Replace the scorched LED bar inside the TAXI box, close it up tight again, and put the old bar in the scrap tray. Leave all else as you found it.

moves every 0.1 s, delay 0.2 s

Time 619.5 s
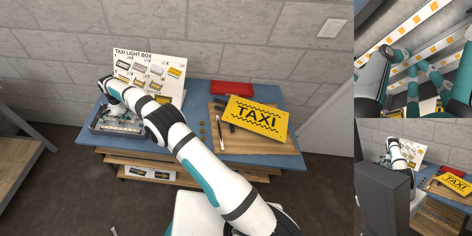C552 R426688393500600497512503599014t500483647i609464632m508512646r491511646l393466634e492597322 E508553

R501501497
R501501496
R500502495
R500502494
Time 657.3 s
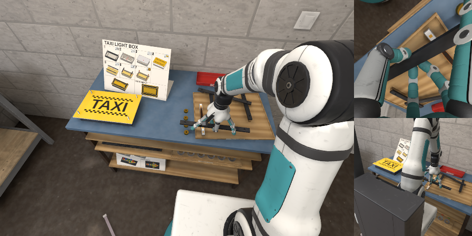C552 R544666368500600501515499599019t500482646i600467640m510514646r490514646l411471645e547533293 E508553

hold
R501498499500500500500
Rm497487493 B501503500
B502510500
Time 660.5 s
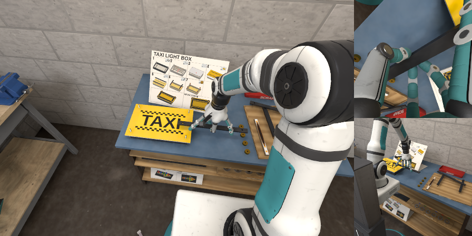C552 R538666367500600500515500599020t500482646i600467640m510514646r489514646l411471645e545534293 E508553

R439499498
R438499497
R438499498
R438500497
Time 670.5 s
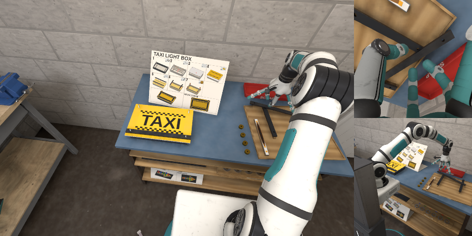C552 R628669408499600500541501591036t500474647i612463629m515521647r485521646l391465633e584569324 E508553

R543525503501498499500
R531525501
R517524500
R506519500
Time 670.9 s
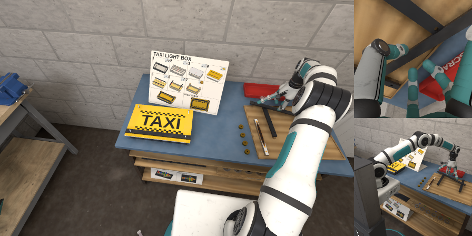C552 R645680409500600500539500592036t500474647i612463629m515521647r485521646l391465633e593584327 E508553

R501514500
R500507499
hold
hold
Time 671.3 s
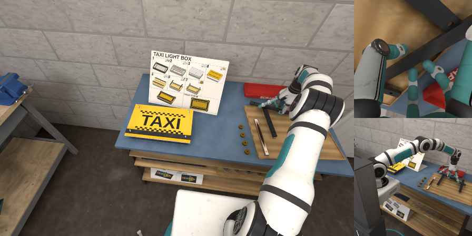C552 R647687409500600500539500592036t500474647i612463629m515521647r485521646l391465633e594589328 E508553

R499498499
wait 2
Rt500504500m498497500r502498500
Rt500506500m497496500r503497500
Rm497496500
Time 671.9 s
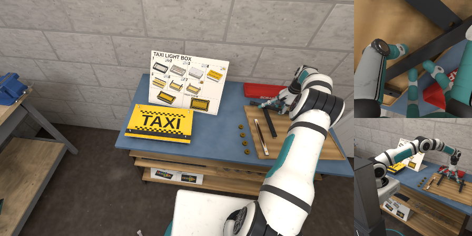C552 R647686409501600500539499592034t500475647i612463629m515520647r485520646l391465633e594589328 E508553

Rt500506500m497496500r502496500
Rt500506500m497496500r502496500
Rt500501500m498498500
Rt500505497m498497498r501498499
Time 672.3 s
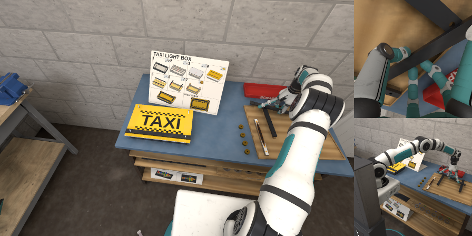C552 R647686409501600500539499592024t500481648i612463629m512517647r488517647l391465633e594589328 E508553

Rt500511494i496501503m495492495r505493496l499500499
Rt500517490i494502505m492488492r508489493l502501502
Rt500518489i494502505m491487491r509488492l504501504
R499496499i494502505m492486492l505501504
R499491500500499501500t500517490i494502505r507487492l505501504
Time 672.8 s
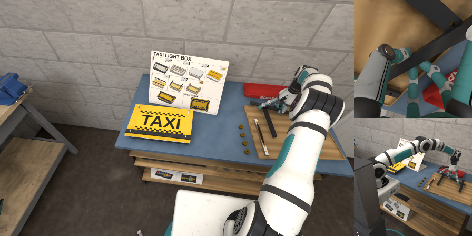C552 R647687409501600500539500592021t500483646i608465633m510516646r489516646l393465635e594589328 E508553

R495484500i494502504r506487493l505502503
R490476499500499500500i494502504
R481467497500498500500i494502504l503501502
R470460494500497500500i493502504m493485492l506502504
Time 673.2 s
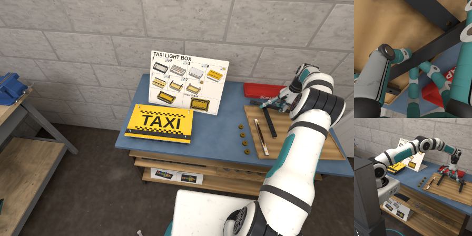C552 R645682409500600500538500592020t500484646i601467639m510516646r490516646l400467640e593585327 E508553

R460463488i493502504m494485492r505487493
R451475479500498500500i494502503l503501502
R446488474499498500500i495502502l501500500
R444494473499498500500
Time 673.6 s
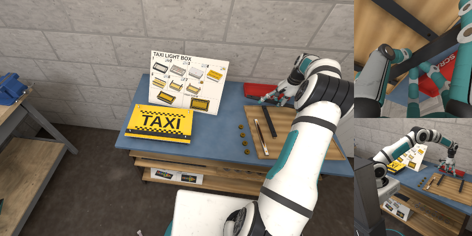C552 R632668406500600501535499594020t500483646i593470643m510516646r490516646l405469643e584565321 E508553

R442498476500498501500
R440499481500497501500l503501501
R439499488
R439499494499498500500t500517491l504501502
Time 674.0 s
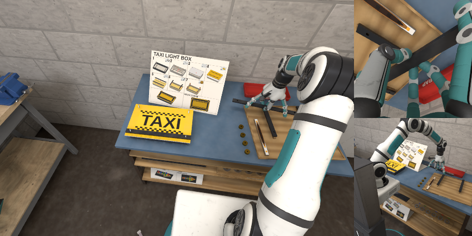C552 R608666396500600501532499595020t500483646i589471645m510516646r490516646l406469643e571550313 E508553

R438499499499497501500
R438499502500497501500
R439498504500498501500t500517490m495485492r504487493
R439498505500498500500
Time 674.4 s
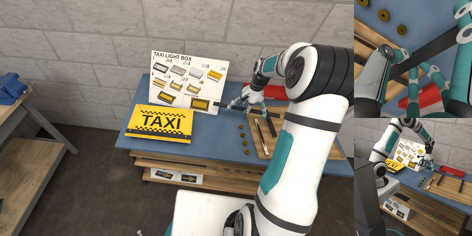C552 R581666394500600500528500596020t500483647i589471645m510515646r490515646l410470645e560546312 E508553

R439499506500497500500
R438499506500497501500
R439499506500497501500
R439498506
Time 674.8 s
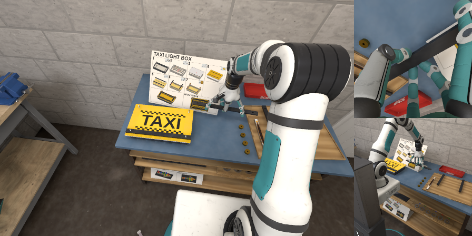C552 R555666397501600500525500597020t500483647i589471645m510515646r490515646l410471645e550546313 E508553

R439499506501498501500
R439498507501497501500
R440499506500497501500
R440499506500497501500m496484491l501501500
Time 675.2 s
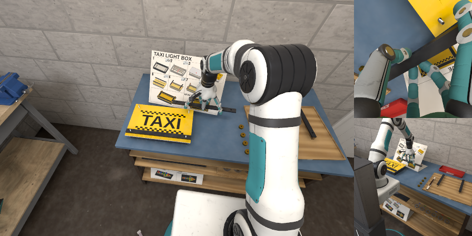C552 R528666401501600500522499598020t500483647i589471645m510515646r490515646l410471645e539549315 E508553

R440499506
R441499506500498500500
R446502505500497500500
R454507503m496486493r503487494
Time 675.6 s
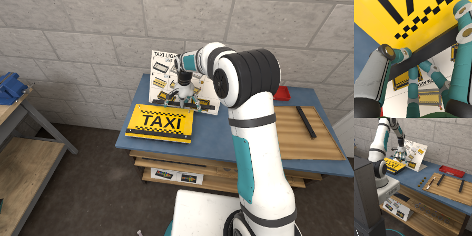C552 R502666404501600500518500598020t500482647i589471645m511514646r490515645l412471645e528555319 E508553

R466510501501499501500
R479511500501499501500
R490508499
hold
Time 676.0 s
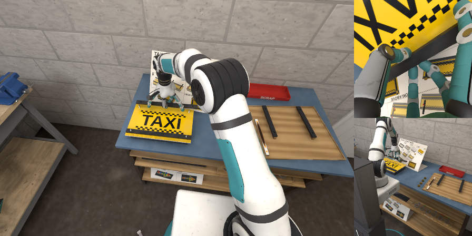C552 R484670406501600500515500599020t500482647i589471645m511514646r490515645l412471645e520562322 E508553

hold
R501499499
hold
R501501499500500501500t500519489m496485492r502487494
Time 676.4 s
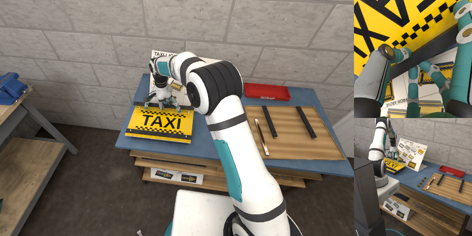C552 R482671406501600501515499599020t500482647i589471645m511514646r490515645l412471645e520562322 E508553

R502504499500501502500
R502507500
R501506500
R501503500
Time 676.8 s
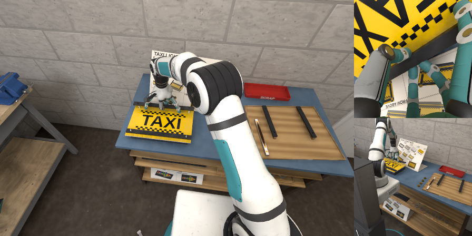C552 R482673406499600500516500599020t500482647i589471645m511514646r490515645l411471645e520563323 E508553

R502501500
hold
R502499498
R501499497
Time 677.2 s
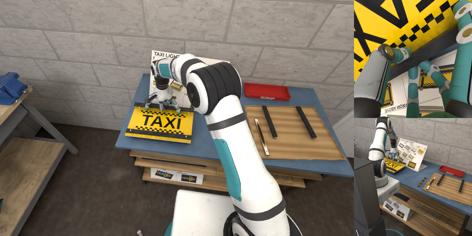C552 R483675406499600500516500599020t500482647i589471645m511514646r490515645l411471645e520564323 E508553

R500499496
R499499497
R499499498m497485493r501486494
R499499500
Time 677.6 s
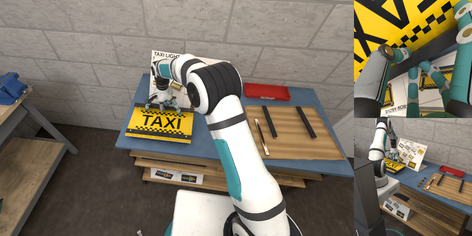C552 R482675406499600501516500599020t500482647i589471645m511514646r489515646l411471645e520564323 E508553

R500499501
R501500501
R502500499
R502500498
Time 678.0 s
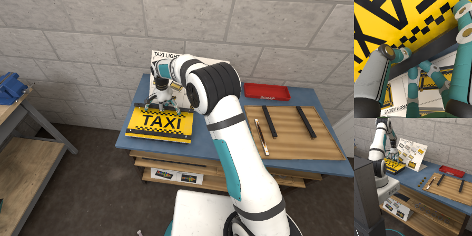C552 R482675406499600500516500599020t500482647i589471645m511514646r489515646l411471645e520564324 E508553

hold
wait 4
R502498498
hold
hold
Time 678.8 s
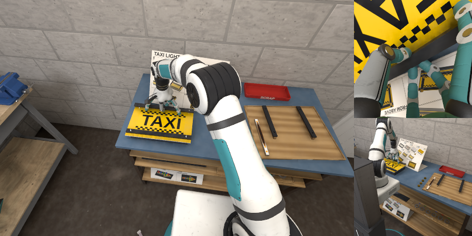C552 R482676406499600500516500599020t500482647i589471645m511514646r489515646l411471645e520564323 E508553

hold
R501501499
R501503499
R501504499
R501503499
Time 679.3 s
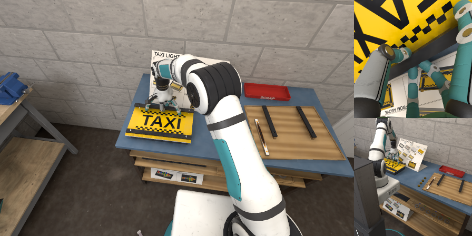C552 R483676406499600500516500599020t500482647i589471645m511514646r489515646l411471645e520564324 E508553

hold
hold
hold
Rt500510495m498493497r501493497
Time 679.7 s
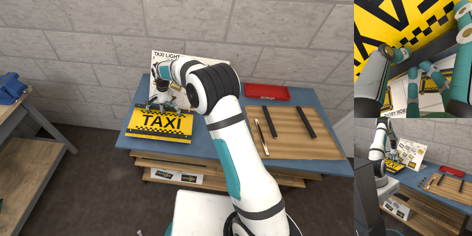C552 R483678406499600500516500599021t500482647i589471645m511515646r489515646l411471645e520565324 E508553

Rt500501500m500499500r500499500
Rt500499500m501500500r500501500
Rm501500500r499500500
Rt500500499m501500499r499500499
Rt500499499i502499499m501501499r498501499l498499499
Rt500495499i503499499m503504499r496504499l497499499
Rt500492499i511496494m504506500r495506500l487496493
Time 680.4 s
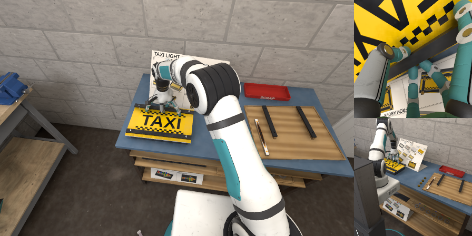C552 R483678406499600500516500599024t500480647i589471645m512516647r489516646l411471645e520565324 E508553

Rt500495500i513496492m503504501r497505501l484495491
Ri513496492r499502501l485495490
R501495499t500501500i511497493r500500501l489496492
R502487499500501500500i508497494l496498496
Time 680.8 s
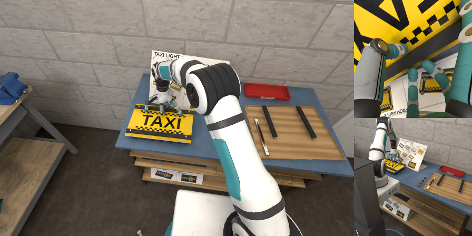C552 R483678406499600500516500599037t500473647i600467639m515521646r484521646l397467637e520565324 E508553

R510479498500504500500i506498495l494498495
R524473496500509500500
R537475494500513500500i504499496
R545483491500515500500i502499498
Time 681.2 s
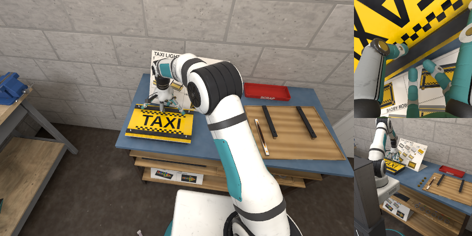C552 R485672406499600501520500598036t500474647i610464632m516521647r485521647l389464631e523560321 E508553

R547492489499515500500
R547497489499514500500i502499498
R546499490500513499500i501500499
R545499489500513499500
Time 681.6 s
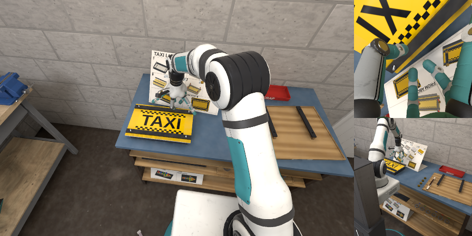C552 R504666402499600500541500591036t500474647i612463630m516521647r485521647l388463629e532551317 E508553

R545499489500514500500
R546499489500514500500
R546499490500513499500
R546499489500513499500
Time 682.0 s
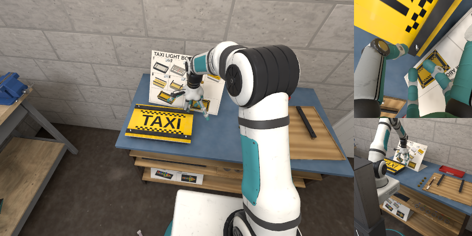C552 R523666398499600501558500581036t500474647i613464629m516521647r485521647l388463629e540547313 E508553

R545499489500513500500
R545498490500513500500
R546499490499513499500
R546499491499513499500
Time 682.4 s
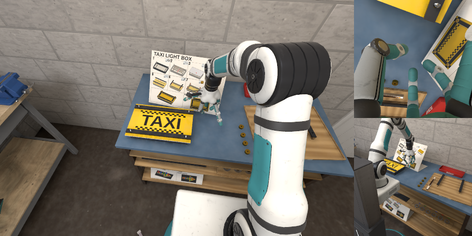C552 R542666394499600501573500569036t500474647i613463629m516521647r485521647l388463629e548543310 E508553

R546499493500513500500
R546499495500513500500
R547499496500514499500
R547500497500514499500
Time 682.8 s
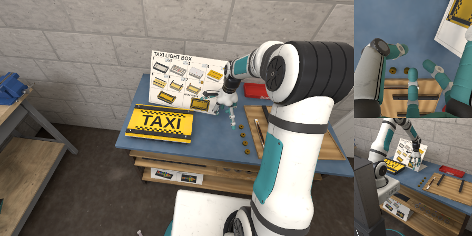C552 R561666390499600500585500553036t500474647i613463629m516521647r485521647l388463629e555543308 E508553

R546499499500513500500
R546499501500513500500
R546499502500513499500
R546500504500513499500
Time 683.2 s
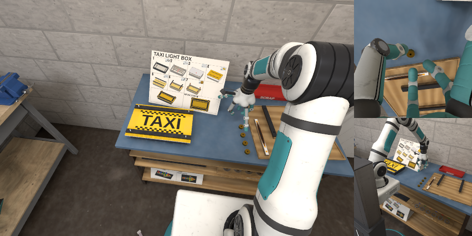C552 R581666390499600500594501535036t500474647i613463629m516521647r485521647l388463629e563544309 E508553

R546499506500512500500
R546499506500512500500
R545499507500513499500
R543499507500512499500
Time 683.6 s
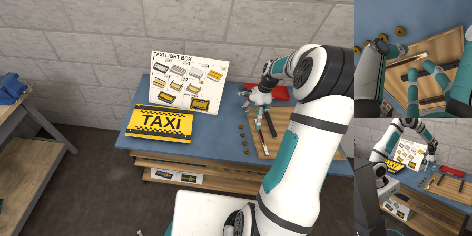C552 R601666392499600500599501517036t500474647i613463629m516521647r485521647l388463629e571549312 E508553

R537499506500510499500
R527499504501508500500
R516499502501505500500
hold
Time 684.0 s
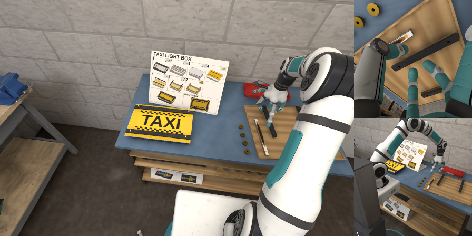C552 R618666395500600500600500500036t500474647i613463629m516521647r485521647l388463629e578555315 E508553

R501499500500500499500
hold
hold
hold
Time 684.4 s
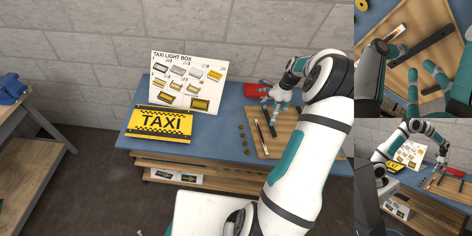C552 R620666395500600500600500497036t500474647i613463629m516521647r485521647l388463629e579555315 E508553

hold
R499500499
hold
R499499499
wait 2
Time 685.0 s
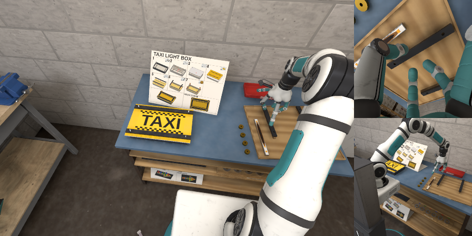C552 R620666396500600500600500497036t500474647i613463629m516521647r485521647l388463629e579555315 E508553

R504507497
R509517496
R515529493
R518536493
R514535494
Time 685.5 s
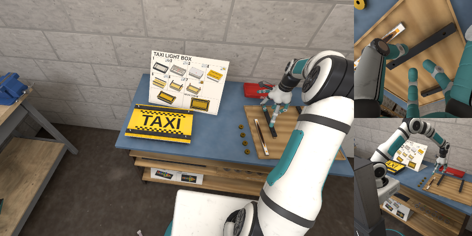C552 R623671395500600500600500497036t500474647i613463629m516521647r485521647l388463629e582559317 E508553

R508529496
R503521497
R500515498
R499507499
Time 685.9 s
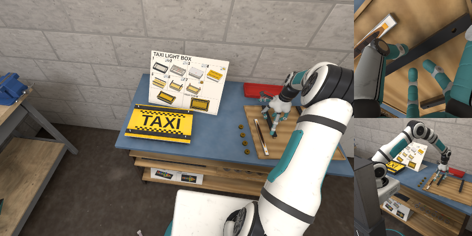C552 R628686393500600500600500497036t500474647i613463629m516521647r485521647l388463629e586565320 E508553

R500502500
hold
R500499499
Rt500502500m498498500r501499500
